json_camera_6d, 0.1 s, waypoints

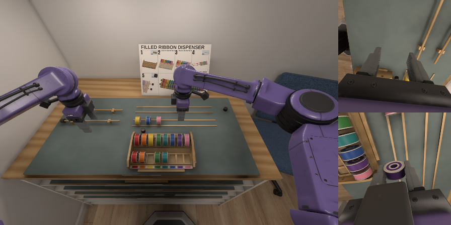R 54 9 639, 0 66 75, 0 -75 66, 42. L -322 44 560, 1 66 75, 0 -75 66, 57. Base. Camera 593, 0 -66 -75
{"right": {"position": [0.054, 0.009, 0.639], "rotation": [-1.000, -0.002, 0.000, 0.001, -0.754, 0.657], "gripper": 0.042}, "left": {"position": [-0.322, 0.044, 0.560], "rotation": [-1.000, 0.004, 0.004, 0.000, -0.749, 0.663], "gripper": 0.057}, "base": [0.000, 0.000, 0.000]}

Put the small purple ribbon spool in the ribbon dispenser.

{"right": {"position": [0.050, 0.069, 0.567], "rotation": [-1.000, 0.000, -0.002, -0.001, -0.755, 0.656], "gripper": 0.032}, "left": {"position": [-0.322, 0.044, 0.558], "rotation": [-1.000, 0.001, -0.002, -0.002, -0.755, 0.656], "gripper": 0.057}, "base": [0.000, 0.000, 0.000]}
